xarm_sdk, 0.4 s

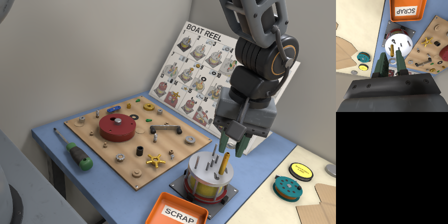R 472 -146 155, 0 1 -100, -46 89 1, 21. Base. Camera 58 -277 455, 70 49 -52, 64 -75 15
arm.set_servo_cartesian([471.7, -146.3, 154.6, 179.6, 0.3, -152.6])
arm.set_gripper_position(192)
base.move(0.0, 0.0, 0.0)

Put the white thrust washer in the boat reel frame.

arm.set_servo_cartesian([472.8, -146.9, 150.5, 179.6, 0.3, -152.6])
arm.set_gripper_position(152)
base.move(0.2, 0.0, 0.0)
